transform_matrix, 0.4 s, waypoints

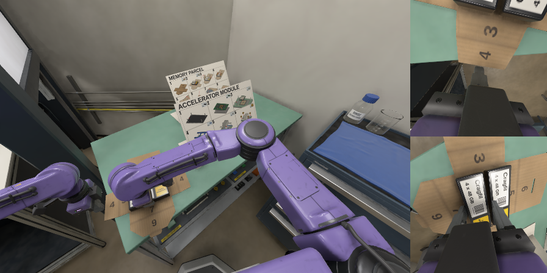R 407 133 894, 27 4 -96, 95 15 28, 59. L 412 316 867, 0 0 -100, -99 -17 0, 0. Camera 130 -19 1427, 69 -17 -70, -24 -97 0
right matrix: -0.158 0.949 0.274 0.407 0.988 0.152 0.043 0.133 -0.001 0.278 -0.961 0.894; gripper: 0.059
left matrix: 0.167 -0.986 -0.003 0.412 -0.986 -0.167 0.001 0.316 -0.002 0.003 -1.000 0.867; gripper: 0.000

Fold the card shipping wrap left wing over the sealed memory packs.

right matrix: -0.159 0.949 0.273 0.410 0.987 0.153 0.043 0.133 -0.001 0.277 -0.961 0.926
